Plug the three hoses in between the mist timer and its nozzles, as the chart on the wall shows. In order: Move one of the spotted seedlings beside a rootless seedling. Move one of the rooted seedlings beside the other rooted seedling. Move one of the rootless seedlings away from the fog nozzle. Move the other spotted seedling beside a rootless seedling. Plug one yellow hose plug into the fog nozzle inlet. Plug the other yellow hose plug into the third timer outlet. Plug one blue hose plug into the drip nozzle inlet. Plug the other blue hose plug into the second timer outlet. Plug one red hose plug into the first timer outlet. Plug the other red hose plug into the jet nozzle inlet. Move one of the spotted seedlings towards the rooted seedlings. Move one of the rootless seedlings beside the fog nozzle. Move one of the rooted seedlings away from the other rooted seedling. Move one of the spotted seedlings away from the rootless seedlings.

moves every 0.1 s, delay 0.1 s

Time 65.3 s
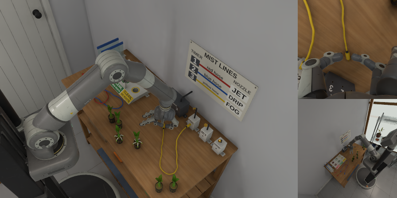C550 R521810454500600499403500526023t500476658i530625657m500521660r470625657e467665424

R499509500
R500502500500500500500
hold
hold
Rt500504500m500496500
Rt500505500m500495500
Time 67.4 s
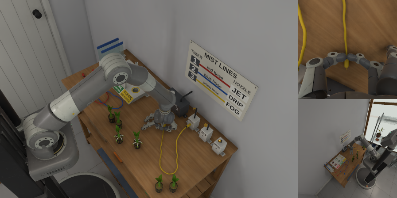C550 R521814454500600500403500525000t500486657i530613666m500508660r470613666e468667424

Ri500492505m500486492r500492505
Ri500492505r500492505
Rt500508496i500492505r500492505
Ri500492505r500492505
R501500500t500509495i500492505r500492505
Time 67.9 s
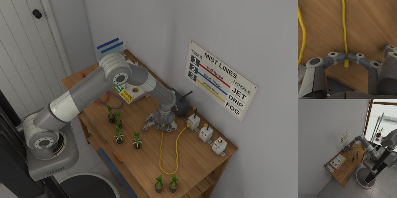C550 R521813454499600500403499525000t500486658i530607670m500508661r470607670e468667424

R501491500i500492505r500492505
R501479500i500492505r500492504
R501466501i500495503r500492504
R501459503501502499500
R503466505504507498500
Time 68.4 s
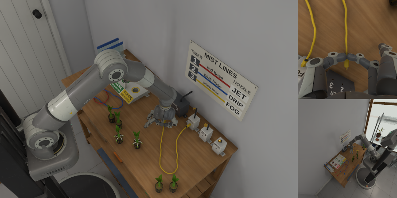C550 R521800455500600501404500526000t500486658i530598675m500508661r470596676e463658421

R505478507507513498500
R506489513504519499500
R506497518499523501500
R505507523497523502500
R507515522496522502500
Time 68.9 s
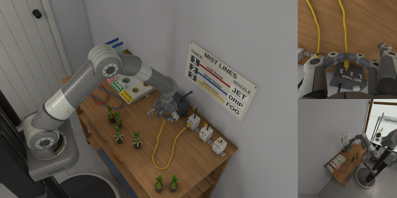C550 R524795463502600504419500559000t500486658i530598676m500508661r470595676e460657426

R511522519497518502500e505530530
R512527517498513502500
R510526513499508501500
R508519507
R504510502
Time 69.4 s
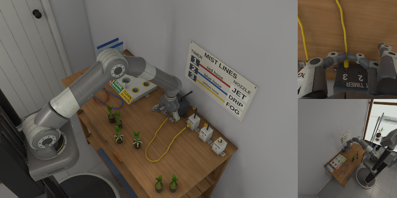C550 R529807471499600499434500575000t500486658i530598676m500508661r470595676e464673437

hold
hold
hold
hold
R502500502500501500500t500512493i500501499m500480487r500501499
R505500503t500514492m500478485
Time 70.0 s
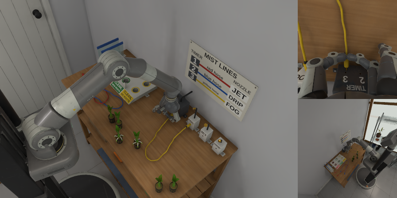C550 R530808471500600500434500575000t500486658i530598676m500508661r470595676e465674437

R506500503t500514491i500500499m500477484
R506499503i500498501
R505499504t500515491i500496501r500499501
R504500504500500499500
R503500503501499498500
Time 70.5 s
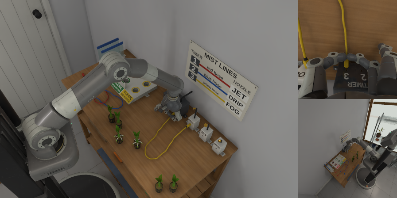C550 R533808473500600500434500576000t500487658i530595676m500508661r470595676e465676438

R502498503502499498500
R502497502502499498500
hold
hold
R502495503504498496500
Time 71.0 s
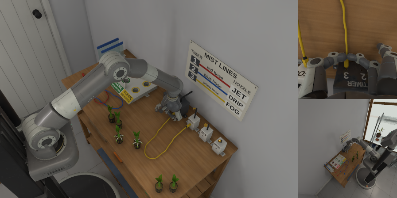C550 R533808473502600501434500575000t500487658i530594676m500508661r470594677e465675437

R502492504507496492500
R503491506507496492500
R505492508506497494500
R507493509504498496500
R510493510
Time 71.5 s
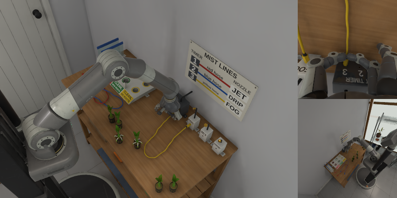C550 R533807474511599510430500572000t500486659i530594676m500508661r470594677e465669433

R512492511
R513493511
R513493511
hold
hold
